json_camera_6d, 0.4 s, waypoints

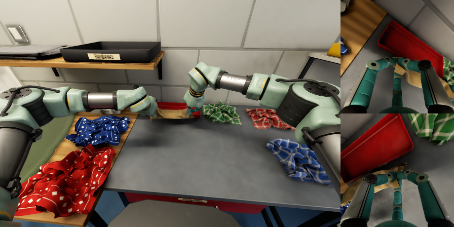R 104 -14 650, -2 49 87, 45 78 -43, 1, tips 0 -9 143, 8 4 142, -6 5 142. L -98 -24 665, 7 10 99, 51 -86 5, 2, tips 0 10 143, 7 -3 143, -8 -5 143. Base. Head 6 34. Camera 1231, 0 -82 -57
{"right": {"position": [0.104, -0.014, 0.650], "rotation": [0.893, -0.382, 0.238, 0.450, 0.783, -0.430], "gripper": 0.001, "thumb": [0.000, -0.009, 0.143], "index": [0.008, 0.004, 0.142], "middle": [-0.006, 0.005, 0.142]}, "left": {"position": [-0.098, -0.024, 0.665], "rotation": [-0.856, -0.507, 0.106, 0.513, -0.857, 0.050], "gripper": 0.002, "thumb": [0.000, 0.010, 0.143], "index": [0.007, -0.003, 0.143], "middle": [-0.008, -0.005, 0.143]}, "base": [0.000, 0.000, 0.000], "head": [0.098, 0.600]}

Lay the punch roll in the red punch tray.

{"right": {"position": [0.105, -0.020, 0.657], "rotation": [0.893, -0.385, 0.234, 0.450, 0.786, -0.424], "gripper": 0.018, "thumb": [0.000, 0.010, 0.130], "index": [-0.017, -0.010, 0.122], "middle": [0.018, -0.010, 0.122]}, "left": {"position": [-0.097, -0.030, 0.672], "rotation": [-0.856, -0.507, 0.102, 0.513, -0.857, 0.043], "gripper": 0.019, "thumb": [0.000, -0.010, 0.131], "index": [-0.018, 0.011, 0.121], "middle": [0.017, 0.010, 0.121]}, "base": [0.000, 0.000, 0.000], "head": [0.100, 0.599]}
